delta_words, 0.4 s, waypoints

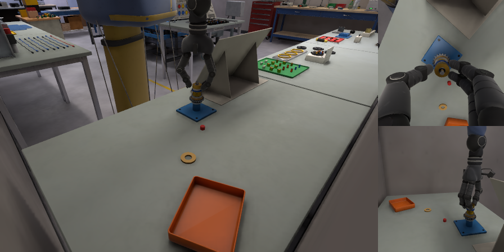R 30 301 749, 0 100 0, 98 0 -20, 36, tips 0 -30 177, 15 28 178, -15 29 178. Base. Camera 425, 0 55 83, 100 0 0

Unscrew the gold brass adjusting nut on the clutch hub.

R up 1 cw 13 close 1t500500500i500500500m500500500 B500500500
